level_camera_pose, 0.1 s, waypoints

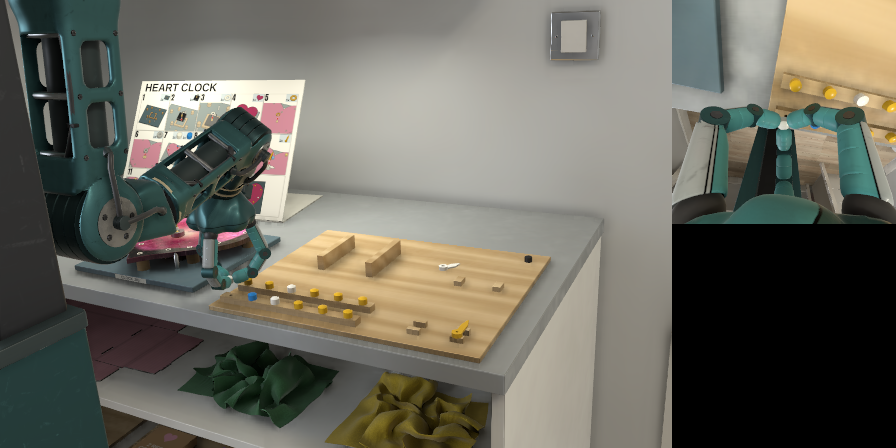R -188 420 1002, 0 100 0, 69 0 -72, 10, tips 0 -14 136, 11 6 136, -11 7 136. Base. Camera 1314, -2 32 95, 100 7 0
R453605501500600500569500428010t500500500i500500500m500500500 B500500500

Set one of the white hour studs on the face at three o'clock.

R451599515500600500574500433006i497498498m502498498 B499500500
